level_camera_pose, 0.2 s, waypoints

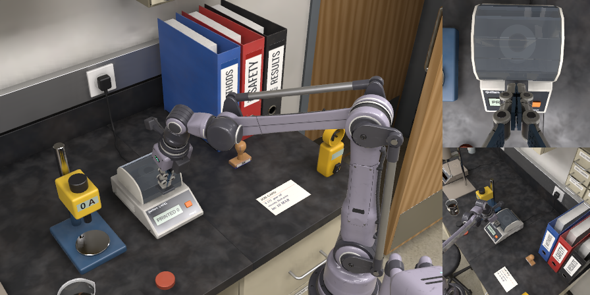R -135 852 973, -21 94 27, 78 0 62, 0. Camera 1881, 0 61 79, 100 0 0
R466713493479594527578500562000

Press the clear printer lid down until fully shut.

hold
